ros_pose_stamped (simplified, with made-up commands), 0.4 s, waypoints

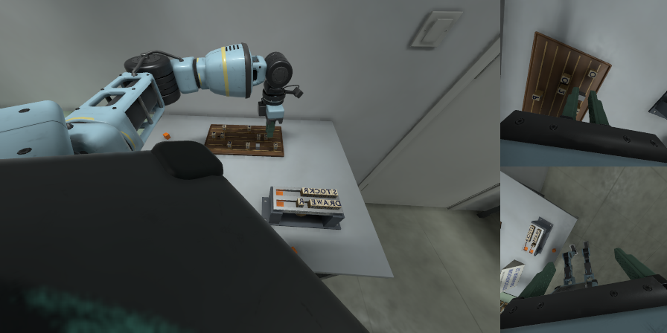R 402 -158 394, 0 0 -100, 0 -100 0, 110. L 538 379 85, -1 0 -100, -56 -83 0, 19. Base. Head 50 51. Camera 172 58 479, 41 48 -78, 76 -65 0
right_pose: {position: {x: 0.4021, y: -0.1578, z: 0.3939}, orientation: {x: -1.000, y: 0.000, z: -0.001, w: 0.001}}
right_gripper: {position: 0.1100}
left_pose: {position: {x: 0.5381, y: 0.3785, z: 0.0848}, orientation: {x: 0.956, y: -0.292, z: -0.004, w: 0.001}}
left_gripper: {position: 0.0187}
base: {forward: 0.0000, left: 0.0000, turn_left: 0.000}
head: {pan: 0.865, tilt: 0.893}

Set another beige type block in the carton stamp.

left_pose: {position: {x: 0.5599, y: 0.4147, z: 0.0598}, orientation: {x: 0.930, y: -0.369, z: -0.003, w: 0.000}}
base: {forward: -0.0001, left: 0.0001, turn_left: 0.000}
head: {pan: 0.863, tilt: 0.892}
